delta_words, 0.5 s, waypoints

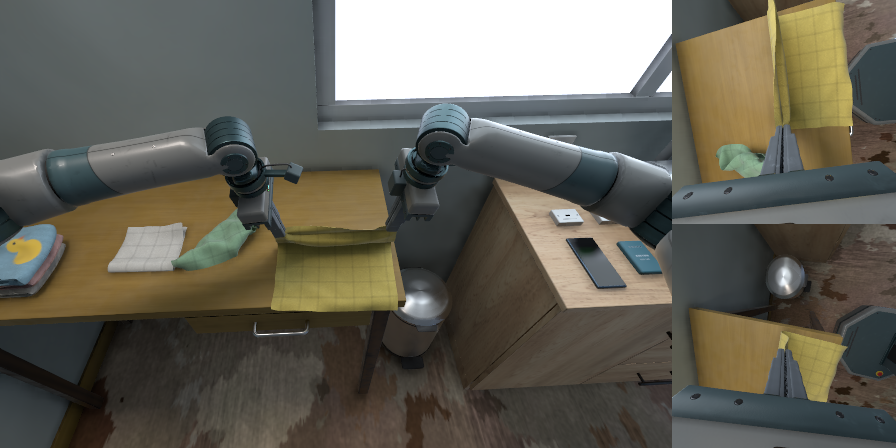R 122 535 464, -14 98 17, 5 17 -98, 2. L -125 554 462, 14 98 17, 6 17 -98, 2. Base. Head -3 49. Camera 1487, 0 76 66, 100 0 0

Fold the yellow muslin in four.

R left 15 away 20 tipaway 0 close 2 L left 16 up 1 away 21 tipaway 0 close 2 B481486502
